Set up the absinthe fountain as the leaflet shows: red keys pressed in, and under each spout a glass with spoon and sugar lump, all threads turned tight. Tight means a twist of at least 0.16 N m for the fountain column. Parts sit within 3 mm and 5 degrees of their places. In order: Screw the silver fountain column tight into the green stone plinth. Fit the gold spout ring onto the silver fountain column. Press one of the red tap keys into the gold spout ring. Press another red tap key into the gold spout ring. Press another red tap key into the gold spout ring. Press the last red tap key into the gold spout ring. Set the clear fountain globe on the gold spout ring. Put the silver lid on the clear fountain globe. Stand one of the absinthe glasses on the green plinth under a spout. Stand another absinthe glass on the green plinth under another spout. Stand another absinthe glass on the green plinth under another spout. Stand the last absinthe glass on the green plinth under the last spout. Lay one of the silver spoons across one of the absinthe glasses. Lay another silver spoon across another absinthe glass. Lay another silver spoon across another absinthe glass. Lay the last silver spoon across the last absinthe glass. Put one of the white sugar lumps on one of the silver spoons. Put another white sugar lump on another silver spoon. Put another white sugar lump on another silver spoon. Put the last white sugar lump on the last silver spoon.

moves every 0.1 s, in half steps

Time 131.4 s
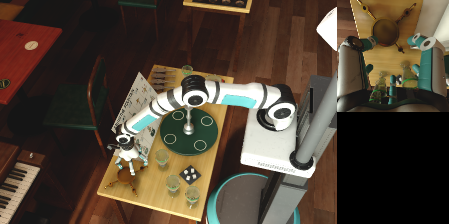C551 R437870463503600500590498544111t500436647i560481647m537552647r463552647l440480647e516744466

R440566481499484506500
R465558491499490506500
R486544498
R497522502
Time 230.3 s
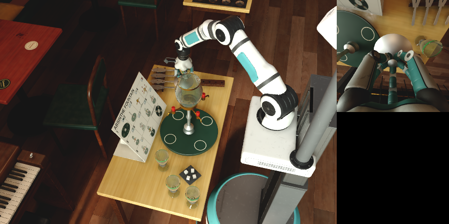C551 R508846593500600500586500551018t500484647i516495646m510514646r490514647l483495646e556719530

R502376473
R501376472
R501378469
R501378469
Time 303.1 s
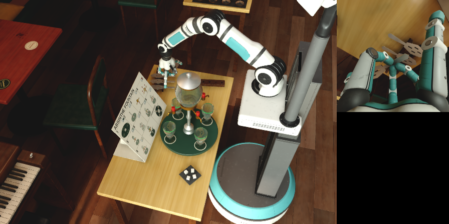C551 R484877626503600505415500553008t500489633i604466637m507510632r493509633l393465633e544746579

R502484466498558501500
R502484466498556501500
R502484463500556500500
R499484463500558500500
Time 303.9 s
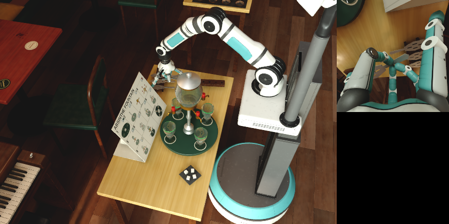C551 R484871611506600501481500598007t500489633i604466637m507510632r493509633l393465633e544738571

R503484460500558500500
R501484459500556500500
R501486459500556500500
R501486459500558500500
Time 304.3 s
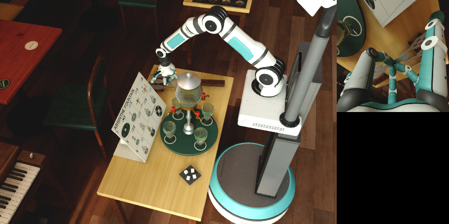C551 R484868602505600499524500597007t500489633i604466637m507510632r493509633l393465633e545734567

R503488458500558500500
R503488458500556500500
R503490455500556500500
R504492452500556500500
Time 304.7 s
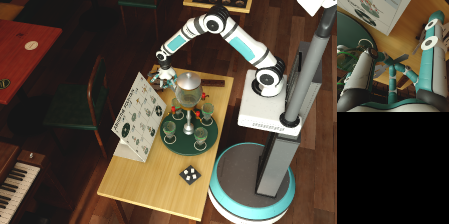C551 R484866592504600497563500577007t500489633i604466637m507510632r493509633l393465633e546730563

R512498446498550501500
R518504441497540500500
R521508449499526498500
R518510461500512500500
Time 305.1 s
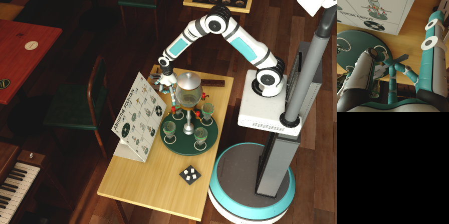C551 R487867579503600495587500550007t500489633i604466637m507510632r493509633l393465633e547727558

R513506480
hold
hold
R501498502
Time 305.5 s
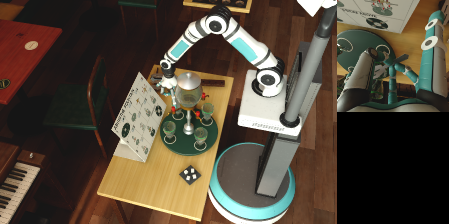C551 R488868576503600495587500549007t500489633i604466637m507510632r493509633l393465633e547726557

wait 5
R501498502
R502498503
hold
hold
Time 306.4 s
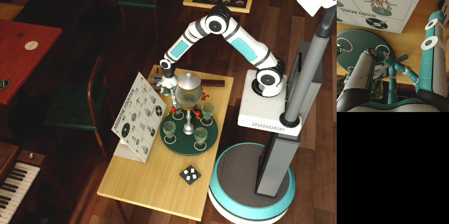C551 R488868577503600495587500549007t500489633i604466637m507510632r493509633l393465633e547726557

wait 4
R505502506
R506506511
R504510509
R504510505
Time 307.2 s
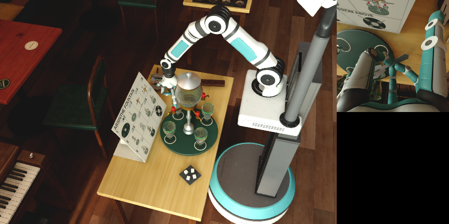C551 R489869578503600495587500549007t500489633i604466637m507510632r493509633l393465633e546727558

hold
R503500500
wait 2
Rt500502499i501500499m499498499r501499499l498499498
Rt500500501i501500500m500499500r500499500l499500500
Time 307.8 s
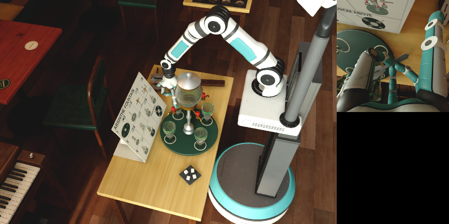C551 R489870578503600495587500549008t500489633i603466637m507511633r493509633l392465632e546728558

Rt500499500m500501500r500501500l501500500
Ri501500499m501501500r499501500l501500501
Rt500498500
Rt500498500m501502500r499502500
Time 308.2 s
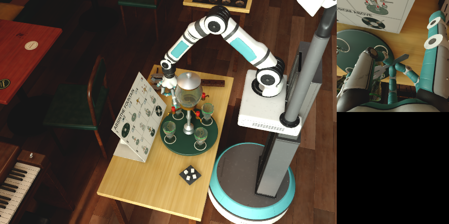C551 R489870578503600495587500549010t500488633i604467637m508511633r492510633l392465633e546728558

Rt500494500i501499500m503504500r497504500
Rt500492500i505498496m505507500r495507500l497499498
Rt500492500i506498495
Rm503503500
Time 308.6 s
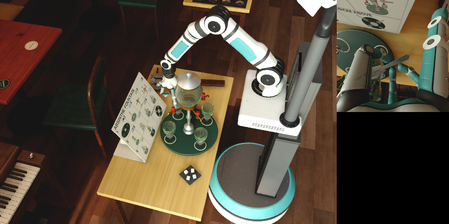C551 R489870578503600495587500549025t500479633i608465634m512517633r488516633l390464631e546728558

Ri504499496l497499498
Ri504499496
hold
hold
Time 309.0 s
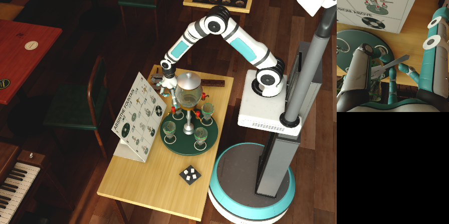C551 R489870578503600495587500549027t500478633i608465633m513518633r487517633l387463629e546728558

R497480510
R492466519500498500500
R491470532500488500500
R493482543500478500500
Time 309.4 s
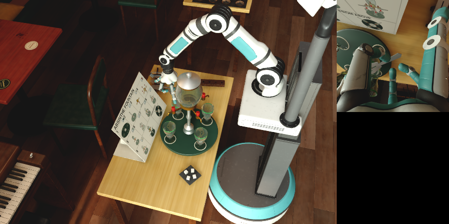C551 R487865583503600495584500554027t500478633i608465633m513518633r487517633l387463629e548726559

R495494549500464503500
R500502553500452503500
R504506552501446502500
R504506552501442502500
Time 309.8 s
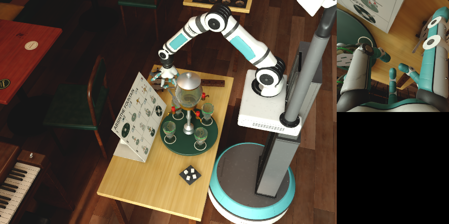C551 R487866595503600496559501581027t500478633i608465633m513518633r487517633l387463629e548729564

R505506549498440501500
R506508551498442501500
R505508549500442503500
R505506546501440502500
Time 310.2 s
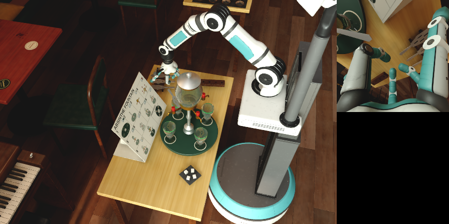C551 R487868606504600497517502598027t500478633i608465633m513518633r487517633l387463629e547733570

R505506544501440502500
R504506542501442502500
R503506540500442500500
R503506538500442500500
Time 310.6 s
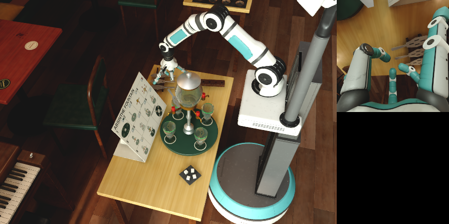C551 R488869615504600499472502596027t500478633i608465633m513518633r487517633l387463629e547736574

R501506534500442500500
R500506530500440503500
R500504530500440503500
R499504528500442500500
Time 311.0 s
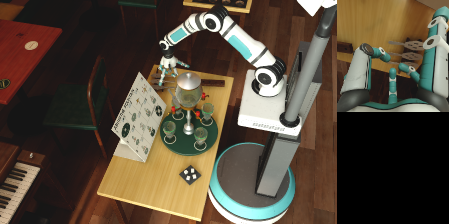C551 R488871622503600500433502574027t500478633i608465633m513518633r487517633l387463629e547739577

R499506526500442500500
R499506526501442502500
R498506524501442502500
R498506524500440500500
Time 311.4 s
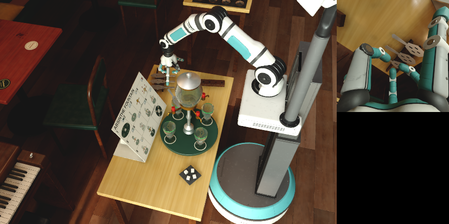C551 R487873628503600502407502538027t500478633i608465633m513518633r487517633l387463629e547743580

R497506522500440500500
R497504522501442502500
R499506521501442502500
R499506521500442500500
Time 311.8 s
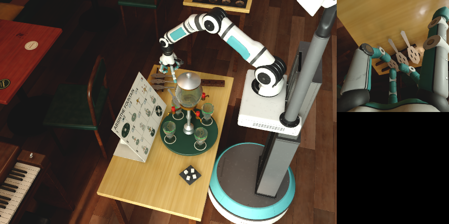C551 R486874633501600503400501493027t500478633i608465633m513518633r487517633l387463629e547746582

R499506521500442500500
R497506520501440502500
R497506520501440502500
R496504521501442502500
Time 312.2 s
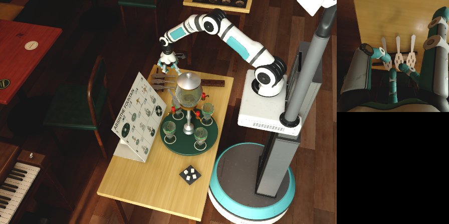C551 R485876638499600503413501450027t500478633i608465633m513518633r487517633l387463629e547749585

R497506520501442502500
R499506521501442502500
R499506521501442502500
R497508520501440502500
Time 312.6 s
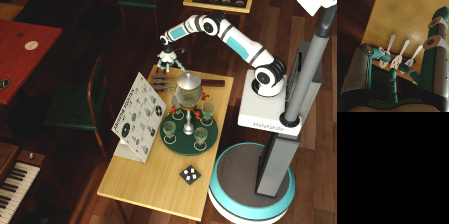C551 R484878642497600503439501421027t500478633i608465633m513518633r487517633l387463629e547753587

R499510518501440502500
R499512518500444503500
R499520518498450501500
R498528517501456502500
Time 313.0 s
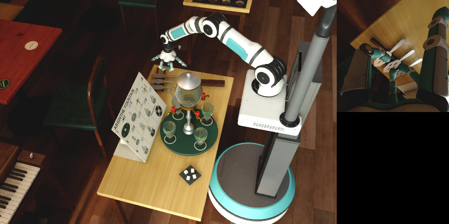C551 R483882647495600501481500402027t500478633i608465633m513518633r487517633l387463629e547758590

R499536508501470502500
R500534503500484500500
R500520500500494500500
hold
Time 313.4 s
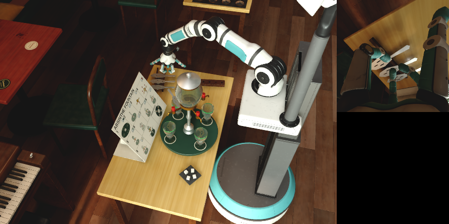C551 R483888648495600500493500400027t500478633i608465633m513518633r487517633l387463629e546765592

R502498499
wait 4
R500498497
hold
hold
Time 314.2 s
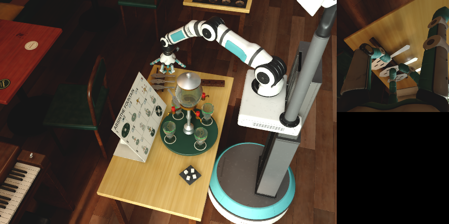C551 R483888648495600500492500400027t500478633i608465633m513518633r487517633l387463629e546765592

hold
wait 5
R507512490
R512528483500498500500
R513540488
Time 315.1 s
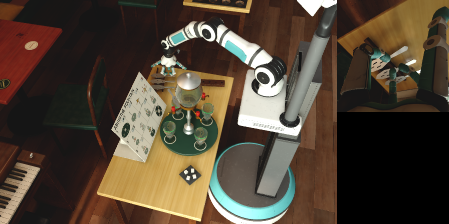C551 R484893646495600500493500400027t500478633i608465633m513518633r487517633l387463629e546766592

R509542496
R506538498
R504530499
R502516499501500502500
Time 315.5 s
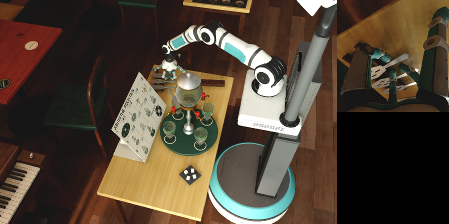C551 R485901646495600500493500400027t500478633i608465633m513518633r487517633l387463629e545772593

hold
R502496499
hold
Rt500502500m499498500r501498500
Rt500505500m497496500r503496500
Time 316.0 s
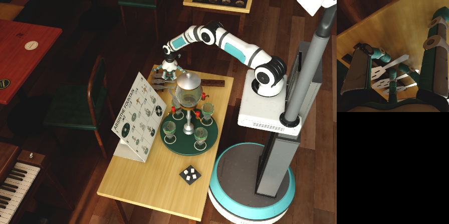C551 R485901646495600501493500400027t500478633i608465633m513517633r487517633l387463629e545772593

Rt500505500
Rt500505500m497496500r503496500
Rt500505500m497496500r503496500
Rt500505500m497496500r503496500
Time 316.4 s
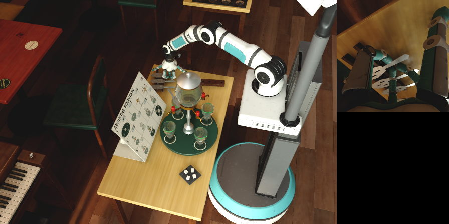C551 R485901646495600501493500400017t500484633i608465633m510513633r490513633l387463629e545772593

Rt500505500m497496500r504495500
Rt500505500m497496500r504495500
Rt500500499m500500499r504495499
Rt500502498m499498498r501498498
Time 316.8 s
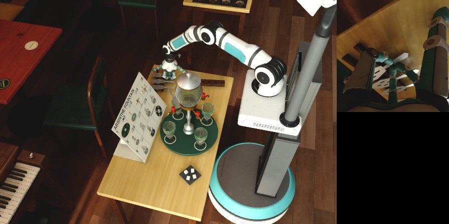C551 R485901646494600501493500400007t500488634i608465633m508510634r494509634l387463629e545772593

Rt500504496i502499498m497497496r502497496l502501502
Rt500504497i500499500m497497497l504501504
Ri499500501l506502505
Rt500504498i499500501
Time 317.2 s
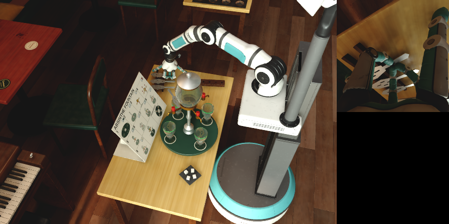C551 R485901646495600501493500400007t500488632i607465634m508510633r494509633l391464632e545772593

Rl503501503
Ri498501501
hold
Ri502500498
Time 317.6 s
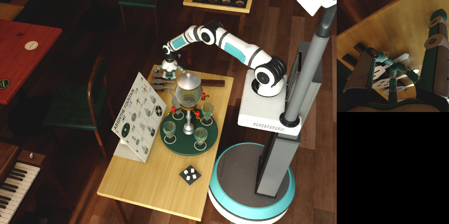C551 R485901646494600501493500400007t500488633i605466636m507510633r494509633l394466636e545772593

Ri502500498m498497498l498499498
hold
Ri502499498
Rl498500498
Rr501497498l498500498
Ri502499498m499498499
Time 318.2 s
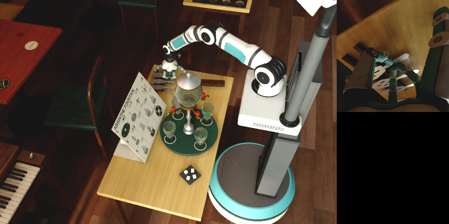C551 R485901646495600501493500400007t500489633i608465633m507510633r494509633l392465634e545772593

hold
hold
hold
R501478494500502500500
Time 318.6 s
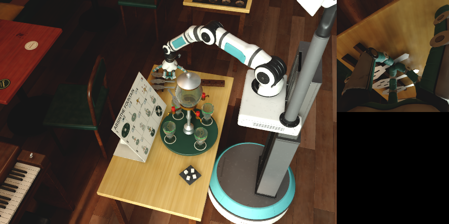C551 R485901646495600501493500400007t500489633i610464631m507511633r494509633l391465632e545772593

R500456490500506500500
R497444480500512500500
R497442467500518500500
R494442452500526500500
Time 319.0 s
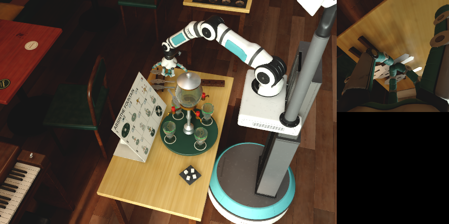C551 R484890641495600501485500401007t500489633i610464631m507510633r494509633l391465632e545761589

R491442439500536500500
R489440426500544500500
R487436417500548500500
R485434408500552500500
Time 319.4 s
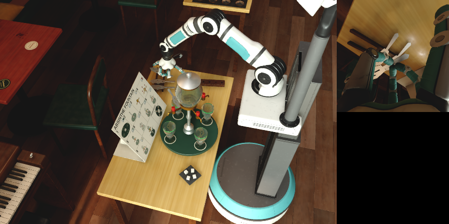C551 R482877626495600503454501411007t500489633i610464631m507510633r494509633l391465632e545745580

R485434401497556500500
R484438396497558500500
R483442395500558500500
R479448393500558500500
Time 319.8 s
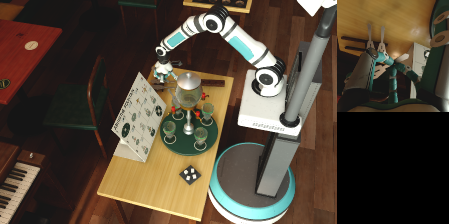C551 R478864603496600505421500438007t500489633i610464631m507510633r494509633l391465632e546732566

R475456391500558500500
R474466389497558500500
R471472389497558500500
R467482387500558500500
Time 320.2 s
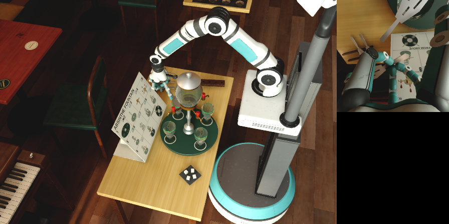C551 R472856579499600506402500478007t500489633i610464631m507510633r494509633l391465632e545726553

R466490385500558500500
R467498384498556501500
R469504383498556501500
R471510382498558501500
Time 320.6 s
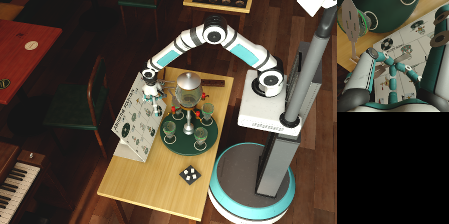C551 R465856556501600506401500516007t500489633i610464631m507510633r494509633l391465632e541728540

R475514384498558501500
R481516386500558500500
R491518389500558500500
R500520394498556501500
